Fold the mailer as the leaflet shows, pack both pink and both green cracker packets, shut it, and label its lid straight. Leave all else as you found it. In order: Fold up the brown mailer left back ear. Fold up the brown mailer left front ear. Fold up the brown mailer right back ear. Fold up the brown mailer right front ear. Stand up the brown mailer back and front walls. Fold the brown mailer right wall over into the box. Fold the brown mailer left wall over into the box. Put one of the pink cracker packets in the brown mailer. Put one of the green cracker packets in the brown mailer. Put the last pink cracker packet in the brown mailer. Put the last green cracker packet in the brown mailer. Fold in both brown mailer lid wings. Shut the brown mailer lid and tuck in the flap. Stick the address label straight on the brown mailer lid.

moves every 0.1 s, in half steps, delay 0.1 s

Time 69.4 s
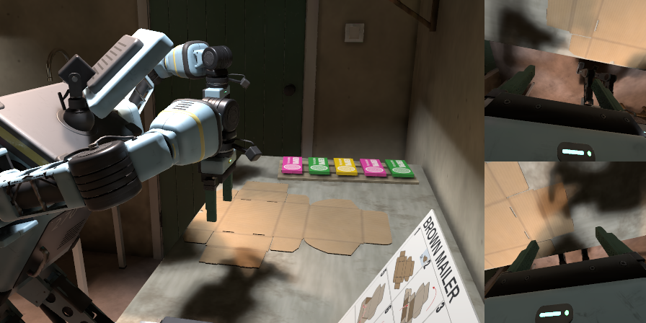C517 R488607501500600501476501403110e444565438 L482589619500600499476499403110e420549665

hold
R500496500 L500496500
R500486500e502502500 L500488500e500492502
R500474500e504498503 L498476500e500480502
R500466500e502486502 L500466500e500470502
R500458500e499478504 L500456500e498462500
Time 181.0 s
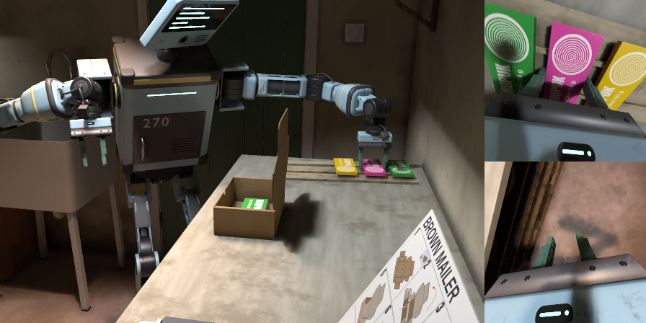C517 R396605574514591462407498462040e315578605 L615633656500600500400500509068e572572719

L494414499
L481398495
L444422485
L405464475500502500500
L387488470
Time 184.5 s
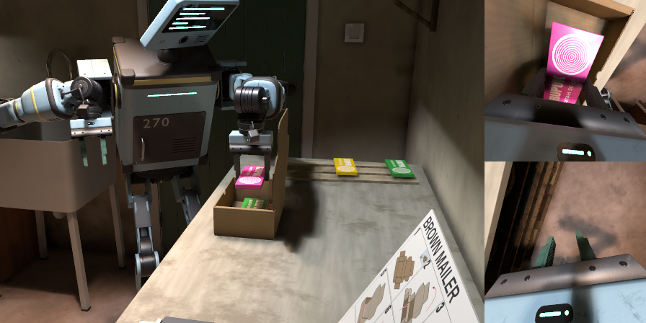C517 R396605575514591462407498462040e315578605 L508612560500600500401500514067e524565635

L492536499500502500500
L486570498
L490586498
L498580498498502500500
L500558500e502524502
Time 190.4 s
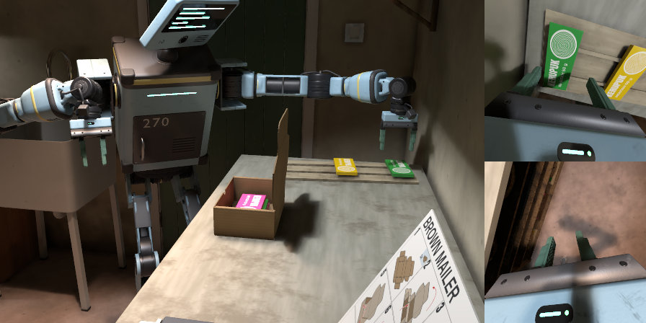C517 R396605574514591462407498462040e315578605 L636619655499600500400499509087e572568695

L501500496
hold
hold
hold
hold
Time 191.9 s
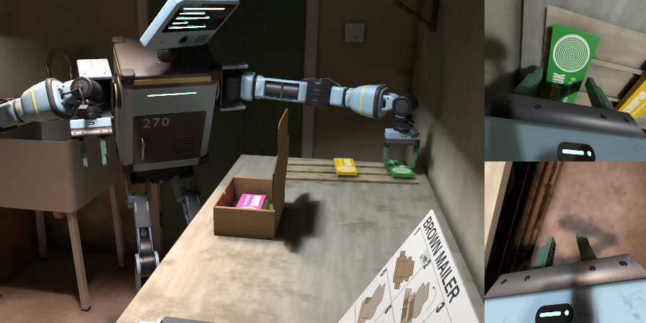C517 R396605574514591462407498462040e315578605 L638634654499600500400499509082e570574690

L500516500
L500506500500500500497
hold
L500498500500500500497
hold
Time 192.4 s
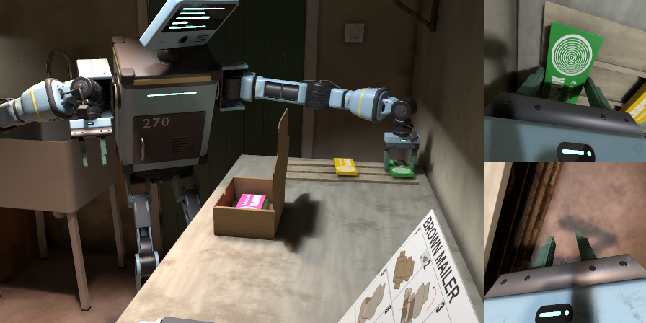C517 R396605574514591462407498462040e315578605 L638636654500600500400500509073e570575691

L500500500500500500497
hold
L500500500500500500497
hold
L500496500
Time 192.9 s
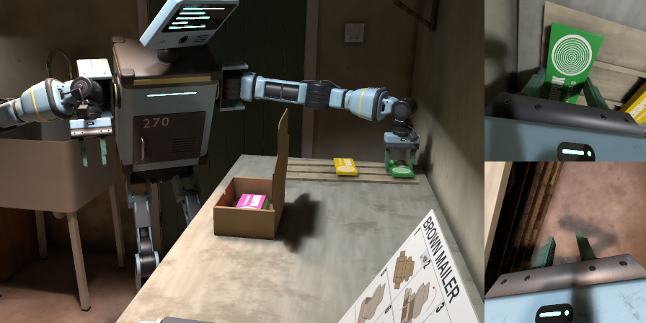C517 R396605574514591462407498462040e315578605 L638636654500600500400500509069e570575691

L500474500500500500497
L500448500
L494418499
L486400498
L468428495
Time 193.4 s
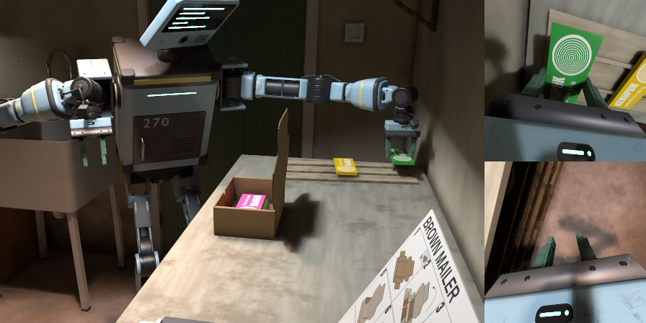C517 R396605574514591462407498462040e315578605 L636620654500600500400500509067e571569695

L449470492e508492564
L441492489
L433494487
L414498482500502500500
L396498479
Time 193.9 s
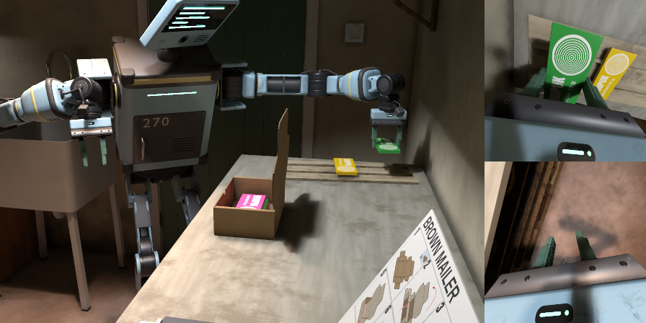C517 R396605574514592462407498462040e315578605 L619614650501600500400501509067e573569711

L384500476500504502500
L382500475500504502500
L382500475
L382500475500502502500
L382500475498504502500e501498496
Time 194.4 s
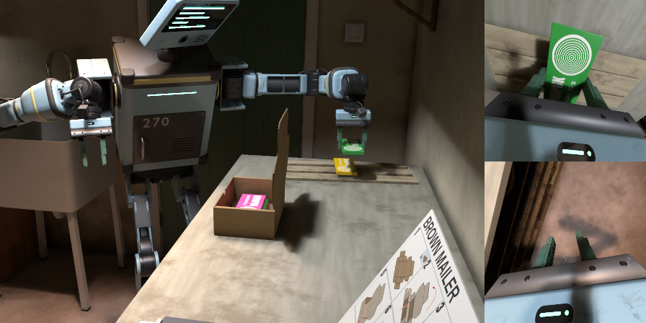C517 R396605574514591462407498462040e315578605 L587614645501600500401501512067e573569719

L382500475498504502500e502494488
L381498473
L381498473500502502500
L381498473500504502500
L384500476
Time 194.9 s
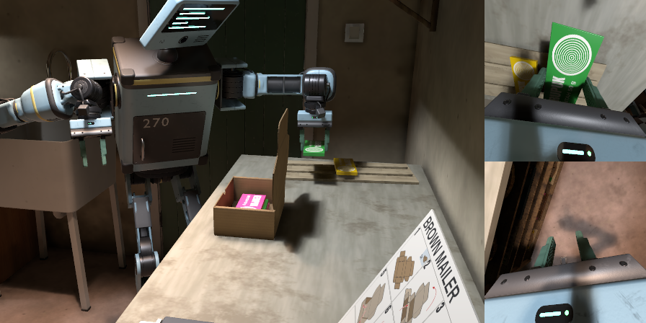C517 R396605574514591462407498462040e315578605 L554613638500600500401500515067e573569711

L384498476500502500500e499500433
L385498474e496498424
L385498474
L387498472500500502500
L391498458
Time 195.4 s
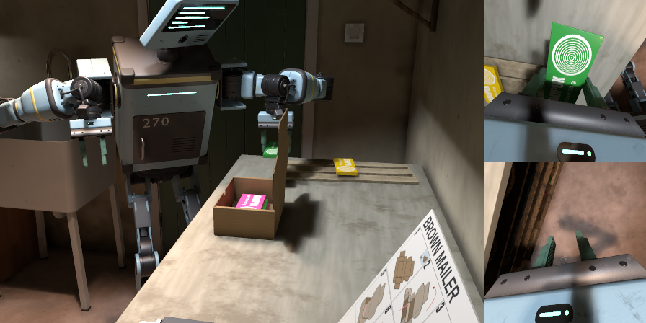C517 R396605574513591462407498462040e315578605 L522613632500600500401500516067e570570689

L404498440e463498389
L433498414498500500500
L460498394
L478498383
L491498381
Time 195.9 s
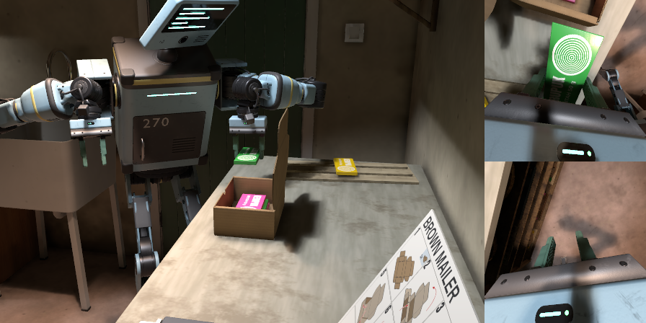C517 R396605574513591462407498462040e315578605 L504613608500600500401500516067e557570661

L501498381
L507498380e440486434
L509498382e433484435
L510498386e427486436
L509498402e428486442
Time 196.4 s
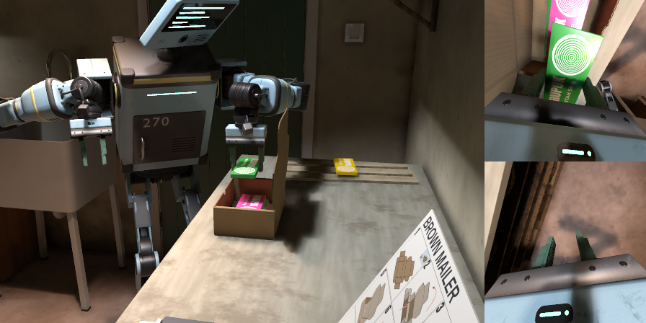C517 R396605574513592462407498462040e315578605 L504613576499600501401499516067e538567643

L510496414498500498500
L510496425
L508498453
L507500483
hold
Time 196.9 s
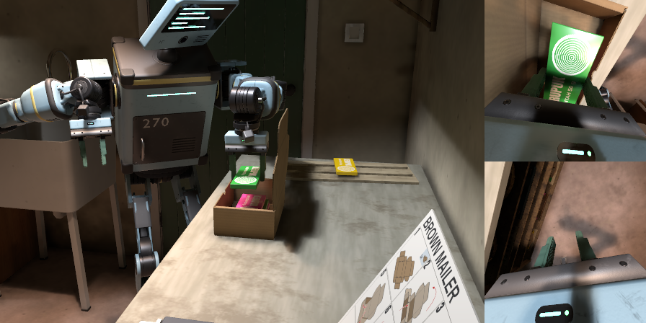C517 R396605574514591462407498462040e315578605 L505613560500600500401500516067e523565634

hold
hold
L500500500
L500512500
L502542500
L502564500
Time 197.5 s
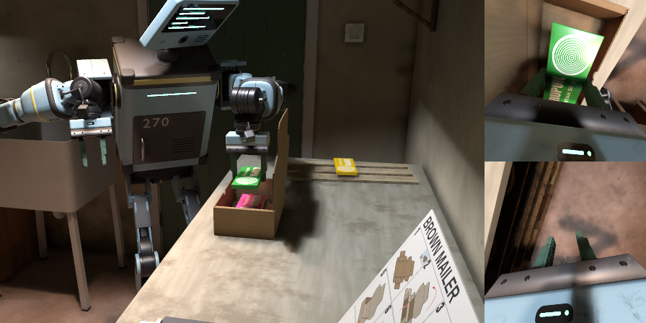C517 R396605575514591462407498462040e315578605 L505615560500600500401500516067e523567634

L500570500
L500560498
L500542500
L500520500
L500508500
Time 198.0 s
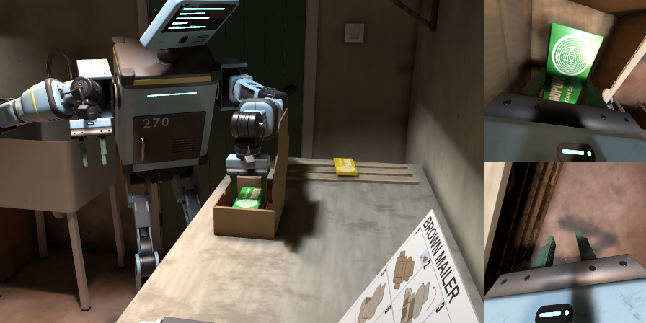C517 R396605574514591462407498462040e315578605 L506630560501600500401501515067e523575635

hold
hold
hold
hold
L500500500500502500514
hold
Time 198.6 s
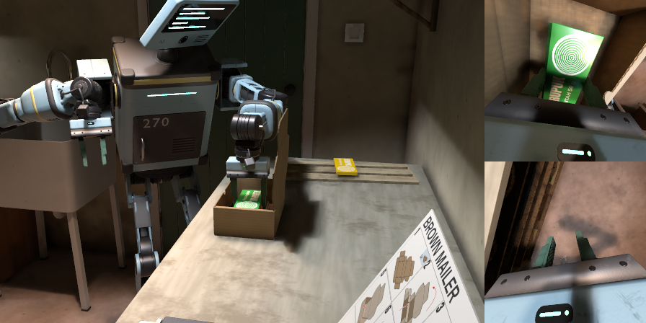C517 R396605574514591462407498462040e315578605 L505631560500600500401500515069e523575635

hold
hold
L500494500
L500456500
L499418504500500500497e506452501
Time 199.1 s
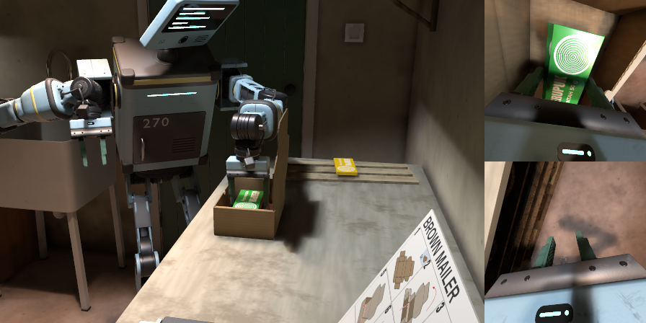C517 R396605574514592462407498462040e315578605 L506627560500600500401500516081e523573635

L489430531500510500500
L476470561502522500500
L471494578502528500497
L466496586502532500500
L463496591502534500497e553504539
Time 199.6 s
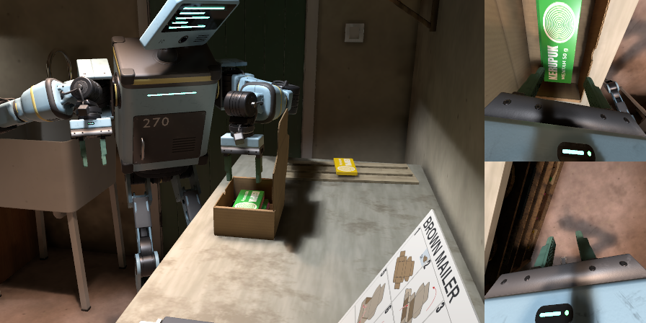C517 R396605574514592462407498462040e315578605 L500616576501600499407501536075e537570642

L463496593502534500500e545500536
L463494593502536500497e541502535
L463494593502536502500e535504532
L472496573504526501497
L486500534502512500500
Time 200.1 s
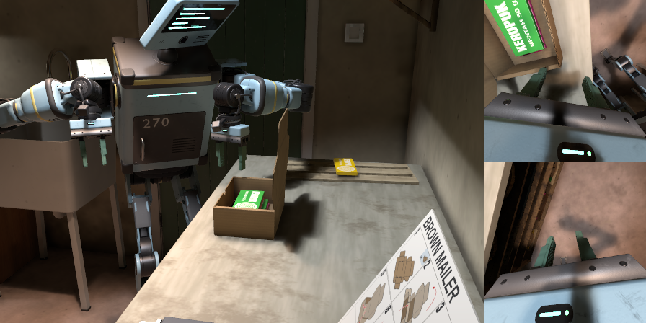C517 R396605575514591462407498462040e315578605 L491614599500600499421501562066e547570650

L497502508502504500497
hold
L500500500500500500497
hold
L500500500500500500497
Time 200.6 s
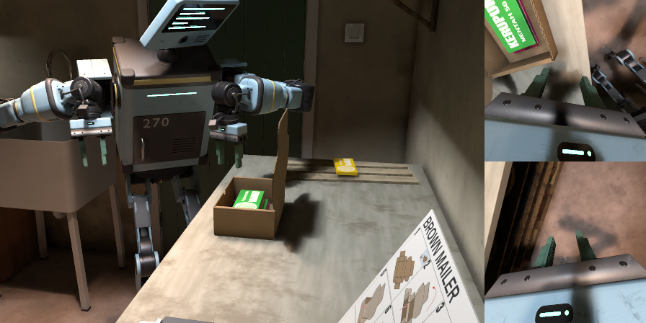C517 R396605575514591462407498462040e315578605 L491614600500600499422501563060e547570650

R500498500 L498500500
R500488500e504502501 L498488500500500500497e496506499
R500472500498500500500e508496501 L500470500e492504501
R500456500e508484503 L500454498498500500497e489490504
R500446500498500500500e510474504 L498446500e487480504
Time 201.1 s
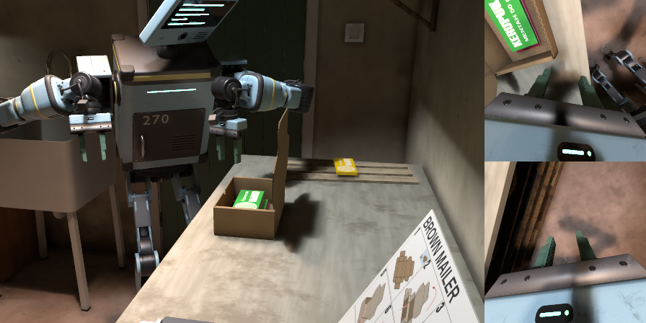C517 R396599575514591461407498462040e316576605 L491608600500600499422501563051e546569650

R500446500e510470504 L498444500498500500497e487474506
R500452500e507468505 L500452500e487472508
R500456500e505466509 L500456500500500500497e486468510
R500458500e504466511 L500458500e484466512
R500462500500500500500e504468515 L498462500500500500497e482468513
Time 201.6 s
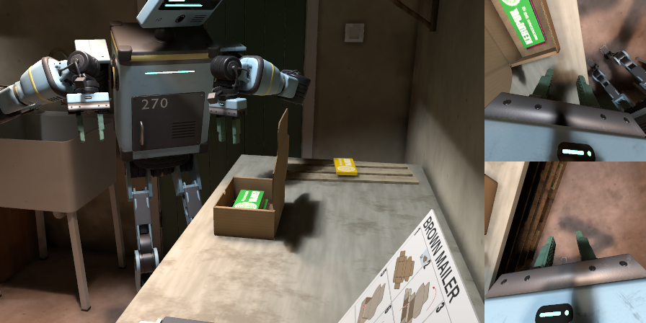C517 R396585575514591461407498462040e319567607 L491594600501600498422502563045e542561653

R500468500e503470517 L498468500e479472515
R500484500502500500500e503478521 L500486500502500500497e479482519
R500504500504500501500e504498513 L500506500504500501500e484504512
L500510500e491512503
R500508500
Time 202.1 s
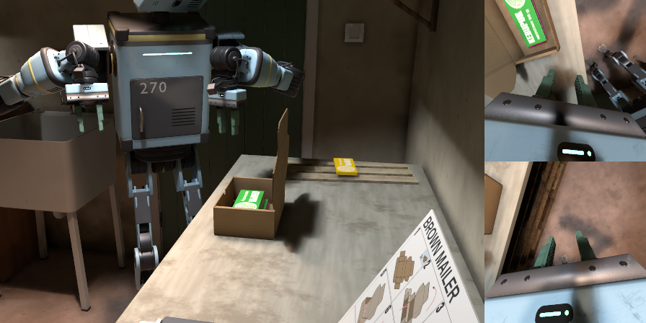C517 R396582575514592463407499462040e319563611 L490592601500600501422500563039e537558656

hold
hold
hold
B500498502
B501496504
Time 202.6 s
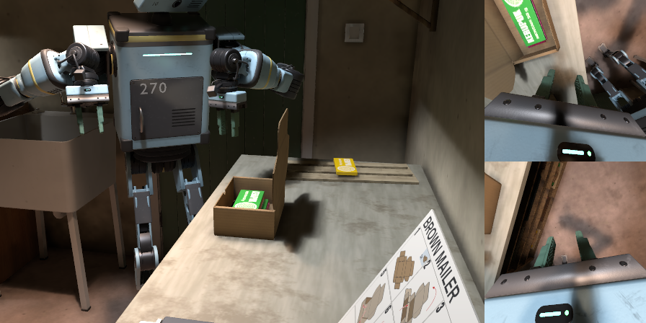C517 R396582574514591462407498462040e319563611 L491591600500600500422500563039e537558656

B502494507
B503491510
B504489513
B504486516
B505484518
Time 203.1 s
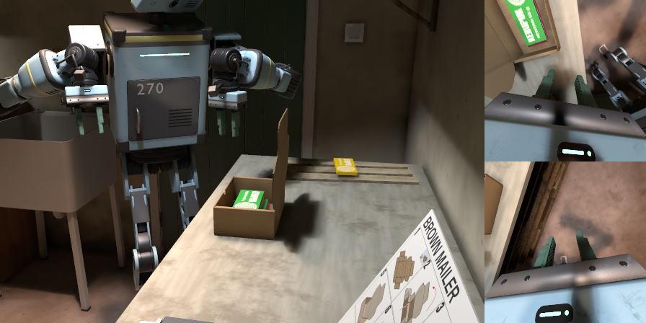C517 R397582570516591463409498458040e319563603 L491591600500600500420500560039e535558657

B506482521
B506479523
B507477525
B508475528
B508473531
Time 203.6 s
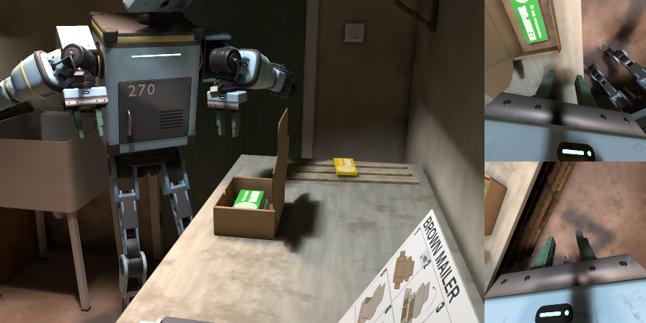C517 R400581560519591464413498450040e319563586 L490591599500600500414500552039e529558660

B509472533
B510470535
B510469536
B510467537
B511466539
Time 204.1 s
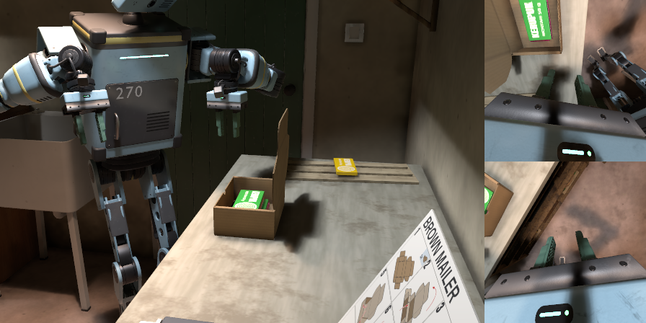C517 R406582547524591467421498439040e323563561 L490591597500600500408500540039e520558663

B512465541
B512463542
B512462543
B513462543
B513462544
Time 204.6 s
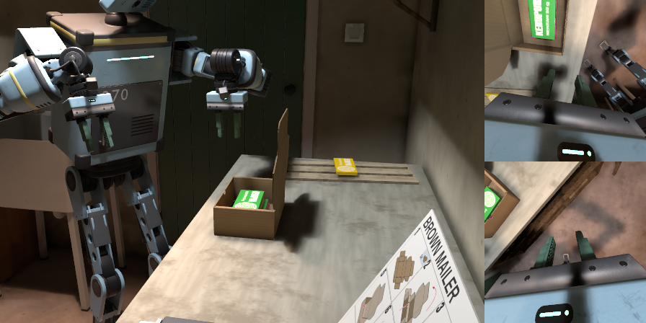C517 R416582531529591471432498427040e331563532 L490591595500600500403501524039e510558665

B513461544
B513461545
B513461545
B512461544
B512462544
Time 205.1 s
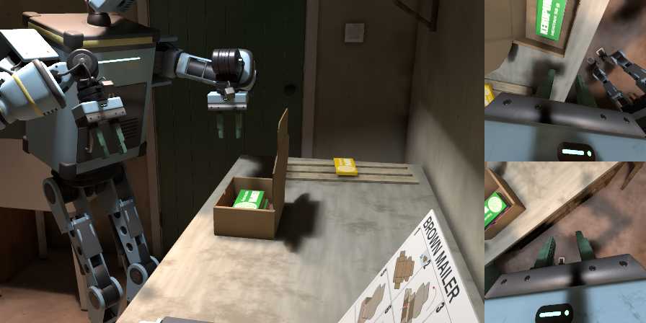C517 R429582517533591477446498416040e345563503 L491591592500600500400500507039e498558665

B513463543
B513463543
B512464541
B511465540
B511465539
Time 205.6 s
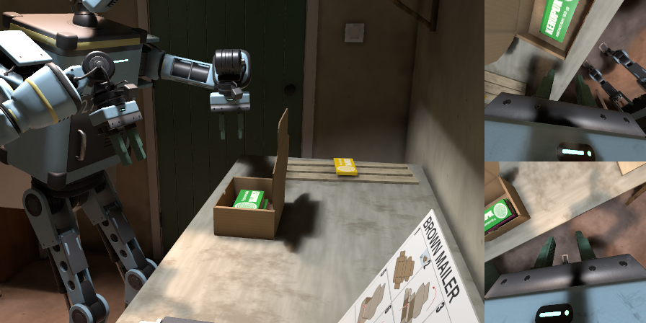C517 R443582506536591482460498408040e363563479 L493591591500600500400500491039e487558663

B510467538
B510469536
B510470534
B509471533
B508473530
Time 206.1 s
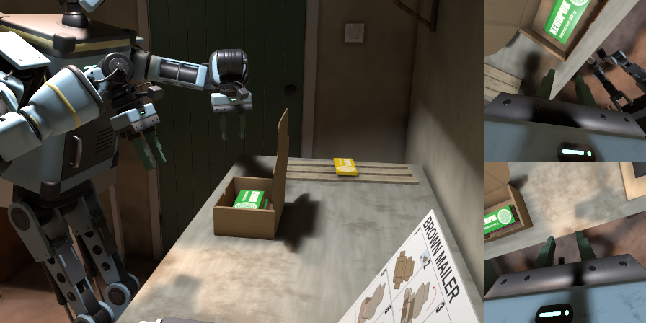C517 R456582499539591488473498404040e380563461 L494591589500600500403500478039e479558660

B508475528
B507478526
B506480523
B506482521
B505484518
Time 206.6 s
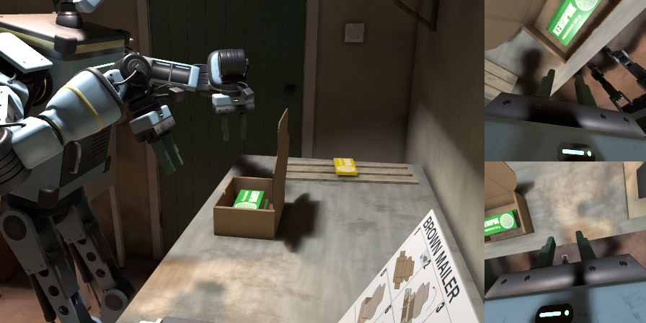C517 R466582495540591491482498402040e394563450 L495591588500600500405500468039e473558658

B504486516
B503489513
B503492509
B502494507
B501496504
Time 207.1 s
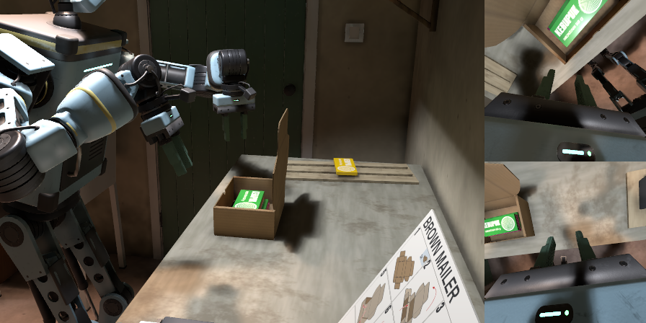C517 R471582493540591493487498401040e401563445 L495591588500600500407500464039e470558656

hold
hold
hold
hold
hold
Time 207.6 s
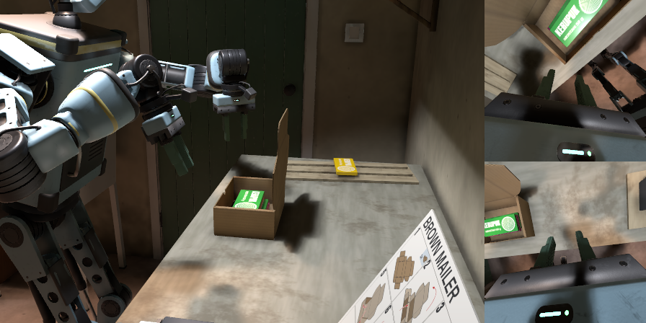C517 R471581493540591493487498401040e401563444 L495591588500600500407500464039e470558656

hold
Re497486495
Re494468489
Re492458487
Re492458487
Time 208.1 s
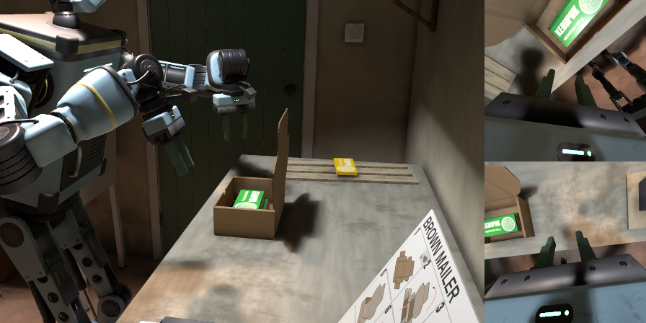C517 R471582493540591493487498401040e400557443 L495591588500600500407500464039e470558656

Re492458489
Re491462491
Re493462493
Re495464495
Re495466495
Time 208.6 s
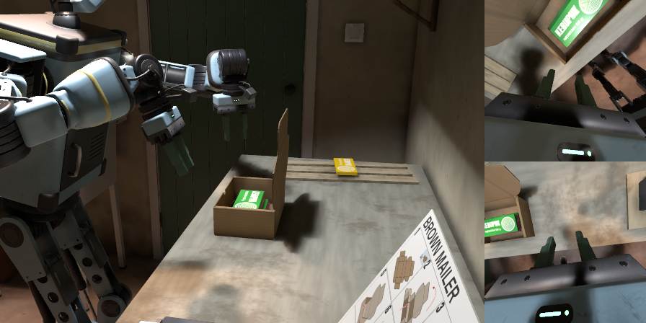C517 R471582493540591493487498401040e398547440 L495591588500600500407500464039e470558656

Re493466495
Re494468497
R500500502e494468497
Re498472500
Re496470499
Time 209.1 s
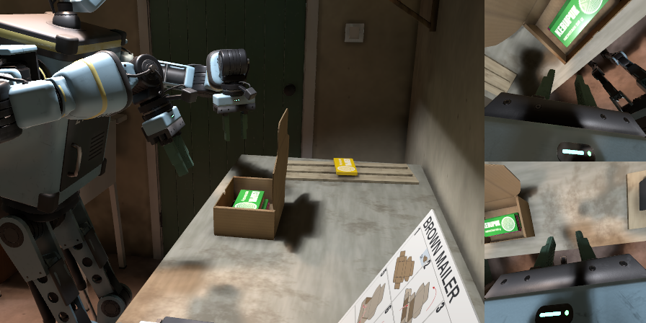C517 R471582493540591493487498401040e397538440 L495591588500600500407500464039e470558656

hold
hold
hold
hold
hold
R521508520505476495500 L526486528498514500500e501468531
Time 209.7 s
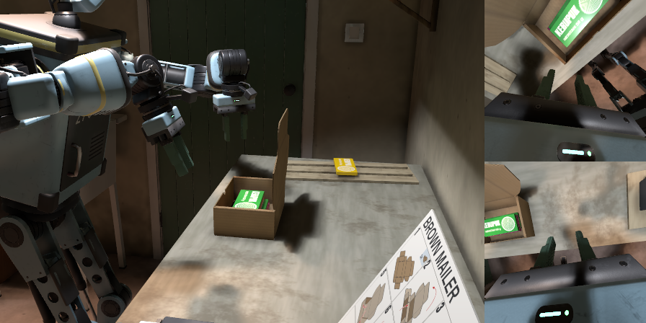C517 R471582493540591493487498401040e397536440 L495591588500600500407500464039e470558656

R542518539510452489500 L554472555496530501500e499434555
R551522549512444486500 L573470562494534501500e496428548
R551520549512444486500 L580476547494534501500e497452520
R550522544510442485500 L585486524494534501500e504476485
R550522540510444485500 L591496502494534499500e513488457
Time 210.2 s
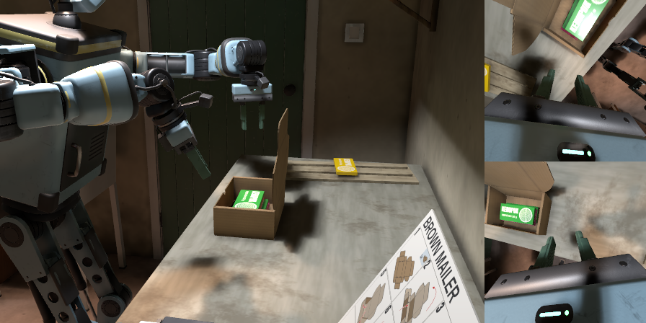C517 R483586504546586521532506405040e400540441 L512584600500600494401499490039e470544663

R551520534510448487500 L590500492494534499500
R552516529510452487500 L585502489496530499500
R555510521510452487500 L558500491498520500500
R559512513510448487500 L525500494498510498500
R562510506508448487500
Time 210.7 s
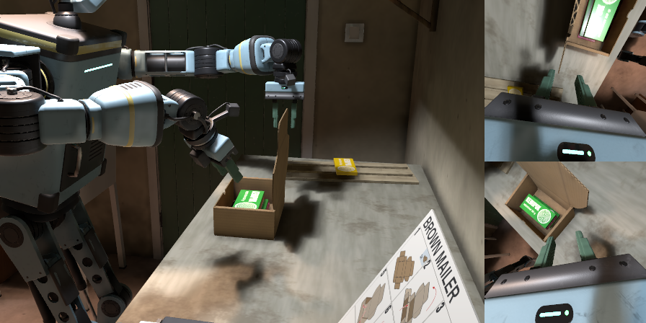C517 R498591511538578551573508433040e411547446 L532585598498599490401499515039e473541648

R563506500508450487500
R559504495508452489500
R552506492508458489500
R546504491506466491500
R542502492506470491500
